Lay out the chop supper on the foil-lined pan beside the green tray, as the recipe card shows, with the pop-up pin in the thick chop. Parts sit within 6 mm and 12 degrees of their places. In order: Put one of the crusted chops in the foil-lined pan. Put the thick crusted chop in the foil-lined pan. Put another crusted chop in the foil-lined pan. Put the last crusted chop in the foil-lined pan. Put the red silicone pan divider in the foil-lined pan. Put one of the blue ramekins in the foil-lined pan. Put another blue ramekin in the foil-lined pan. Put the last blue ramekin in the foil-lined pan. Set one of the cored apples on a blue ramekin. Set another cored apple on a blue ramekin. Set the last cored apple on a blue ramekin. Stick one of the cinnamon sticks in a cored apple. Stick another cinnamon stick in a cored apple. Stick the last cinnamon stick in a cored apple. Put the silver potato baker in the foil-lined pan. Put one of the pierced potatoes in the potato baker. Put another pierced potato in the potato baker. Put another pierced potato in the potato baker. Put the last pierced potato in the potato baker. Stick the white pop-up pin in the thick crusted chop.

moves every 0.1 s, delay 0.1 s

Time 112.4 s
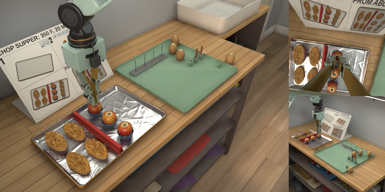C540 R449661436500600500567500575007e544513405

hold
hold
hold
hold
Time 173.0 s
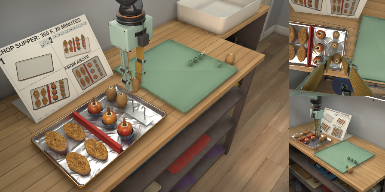C540 R488643438500600502567499574043e571482403

R499509497
R500505501
hold
hold
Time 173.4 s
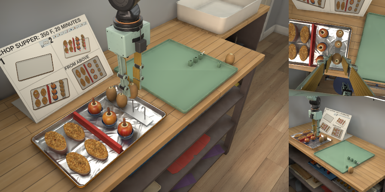C540 R487646435500600500567500574043e569484403

hold
R500507500
R500514500
R500518500
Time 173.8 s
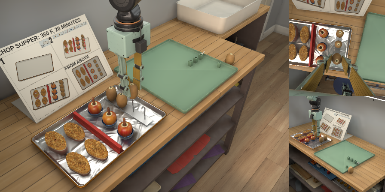C540 R487648435500600500567500574043e569484403

R500517500
R500520500
R500526500
R500529499
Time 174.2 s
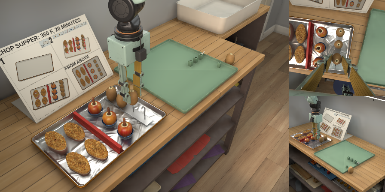C540 R487656435500600500567500574043e565488404

R500527500
R501520500
R500513500
R500506500
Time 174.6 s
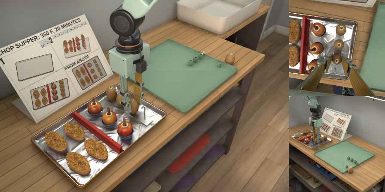C540 R487667435501600500567500574043e560494406

hold
hold
R500501500500500500514
hold
hold
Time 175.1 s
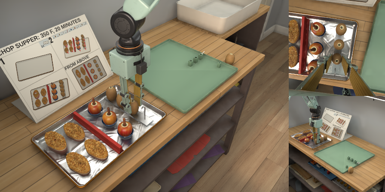C540 R487667435500600500567500574043e560495406

hold
hold
hold
R500495500
R500485500
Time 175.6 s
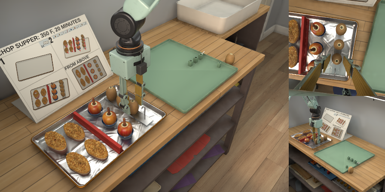C540 R487668435500600500567500574057e560495406

R502473502
R506462505
R517463512
R530472523
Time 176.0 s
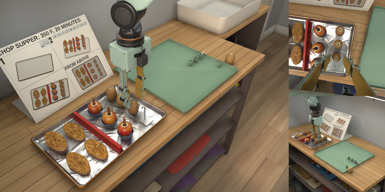C540 R488658436500600500567500574057e565489405

R540485531
R545494535
R546497535
R546500535
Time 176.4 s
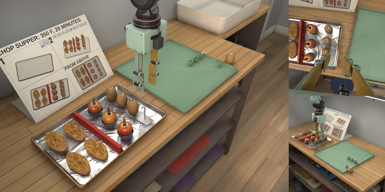C540 R503650447499600500567501574057e577480410

R545500535
R545501535
R545502535
R545502534
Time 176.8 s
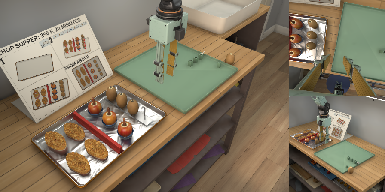C540 R521650461498600499567501574057e588476419

R545501535
R546501535
R545502535
R545502534
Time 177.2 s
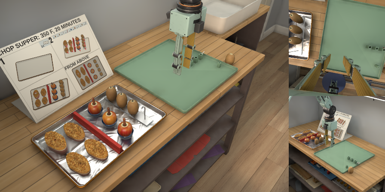C540 R540650476499600499567502574057e598474428

R545502534
R545501535
R545501535
R545502535
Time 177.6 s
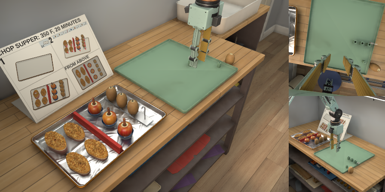C540 R559651489498600499567502574057e608473436

R546502535
R546502535
R545502535
R545502535
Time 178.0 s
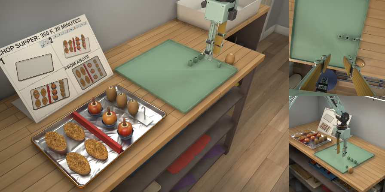C540 R578651504498600499567502574057e619473445

R544503534
R542505532
R536507529
R530510524
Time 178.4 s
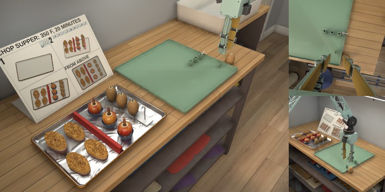C540 R596652517498600499567502574057e629475453

R520512515
R509512507
R501510502
hold
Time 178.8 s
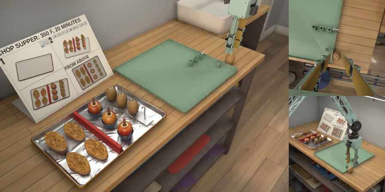C540 R605657524499600499567502574057e633478459

hold
hold
hold
hold
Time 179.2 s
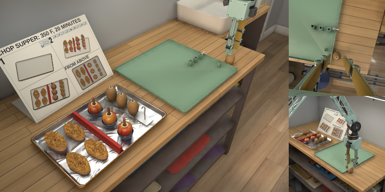C540 R605658524500600500567500574057e633479460

R500509500
R501518500
R501525500
R501525500
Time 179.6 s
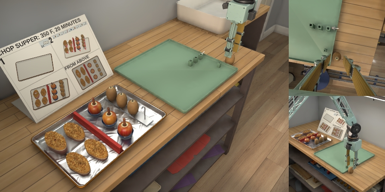C540 R605663524500600500567500574057e632481462

R500521500
R500515500
hold
R500502500
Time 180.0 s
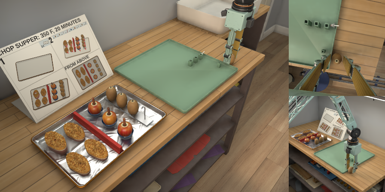C540 R605671524500600500567500574057e630486467

hold
hold
R500500500500500500479
hold
hold
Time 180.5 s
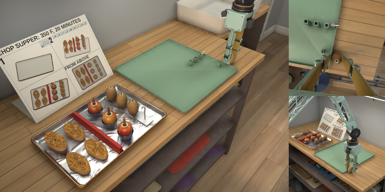C540 R605671524500600500567500574057e630486467

hold
hold
hold
R499498500
R499490499
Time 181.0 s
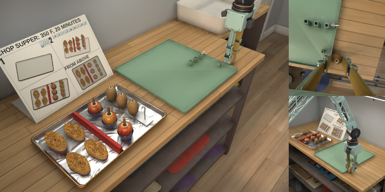C540 R605671524500600500567500574044e630486467

R496481497
R486474487
R475473477
R466477467
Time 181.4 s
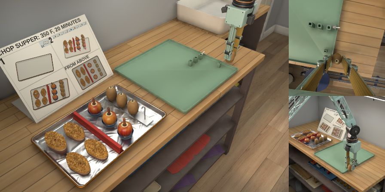C540 R603664522499600500567500574044e630481462

R461482462
R459488461
R459490461
R459492460
